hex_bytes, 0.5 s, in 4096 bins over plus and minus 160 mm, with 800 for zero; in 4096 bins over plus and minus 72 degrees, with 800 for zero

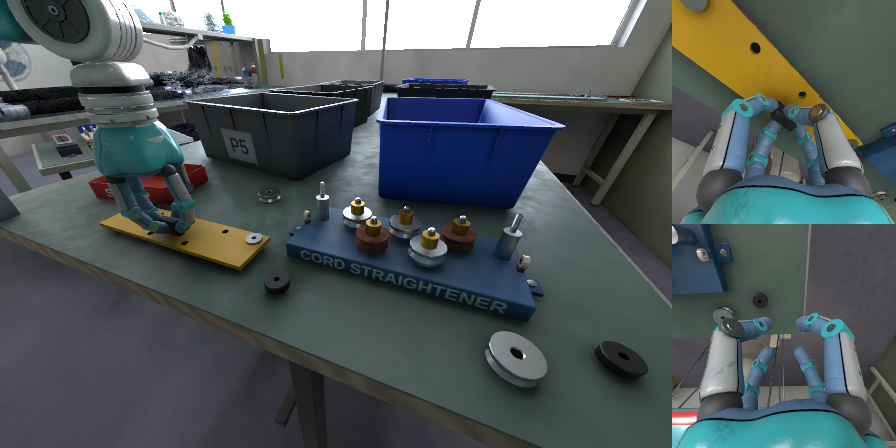R 270 84 86, -1 100 0, 35 1 -94, 39, tips 0 -26 123, 26 0 123, 0 27 124, -26 0 123. L -225 178 286, 0 100 -1, 37 1 93, 5, tips 0 8 122, 18 0 122, 0 -10 123, -20 0 122. Base. Head 22 32. Camera 211, 0 54 84, 100 0 0

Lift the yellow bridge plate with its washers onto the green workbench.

800800800800800800AF88008008008008008008008008008008008008007FA86A800800800FFF8008008008007F38008008008008007F3800800800800800800
